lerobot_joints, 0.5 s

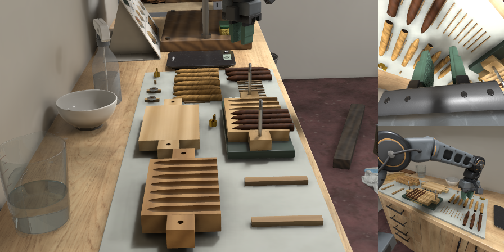R joints 55 38 67 0 76 98, 377 -456 151, 0 1 -100, -45 89 1, 28. Torso joints 512. Base. Camera 987 962 557, -28 -88 -40, -95 32 -3
{"j1.pos": 55.2, "j2.pos": 38.2, "j3.pos": 66.6, "j4.pos": 0.1, "j5.pos": 75.6, "j6.pos": 98.2, "grip.pos": 30, "t1.pos": 512.3, "forward.pos": 0.0, "left.pos": 0.0, "turn_left.pos": 0.0}

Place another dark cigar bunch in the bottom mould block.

{"j1.pos": 61.5, "j2.pos": 64.0, "j3.pos": 33.7, "j4.pos": 0.2, "j5.pos": 82.2, "j6.pos": 134.2, "grip.pos": 30, "t1.pos": 512.4, "forward.pos": 0.0, "left.pos": 0.0, "turn_left.pos": 0.0}
